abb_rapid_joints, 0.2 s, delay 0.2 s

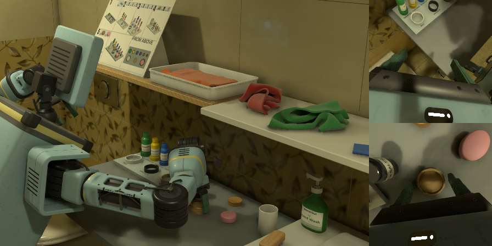R joints 115 65 -72 113 81 -94 57, 517 -350 26, 17 -4 -98, -20 -98 0, 84. L joints 96 83 -16 139 119 -82 8, 354 256 206, 35 -51 -79, -82 -58 0, 110. Torso joints 265. Base. Camera -514 -1551 832, 60 74 -31, 78 -63 0
T_ROB_R: MoveAbsJ [115.3,65.3,-71.9,112.8,80.6,-94.1,57.2], vmax, fine, tool0;
T_ROB_R: g_MoveTo 84.3;
T_ROB_L: MoveAbsJ [95.5,83.1,-15.7,139.5,119.2,-82.1,7.8], vmax, fine, tool0;
T_ROB_L: g_MoveTo 110.0;
Set_torso [264.9];
Set_base [0.0,0.0,0.0];

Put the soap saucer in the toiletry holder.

T_ROB_R: MoveAbsJ [115.3,65.4,-71.9,112.8,80.6,-94.1,57.2], vmax, fine, tool0;
T_ROB_R: g_MoveTo 78.3;
